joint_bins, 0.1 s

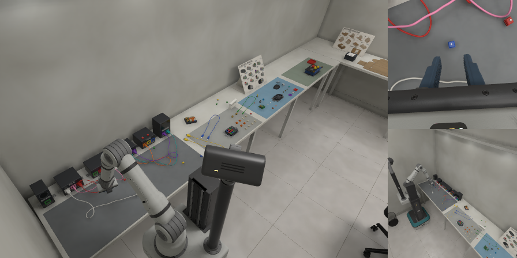R joints 82 43 116 -108 9 128, 102 -555 85, -10 -41 -91, -97 23 0, 36. Torso joints 585. Base. Camera 410 422 1419, -55 -51 -66, -71 70 6

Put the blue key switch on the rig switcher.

130 133 123 115 127 136 62 128 128 128 128
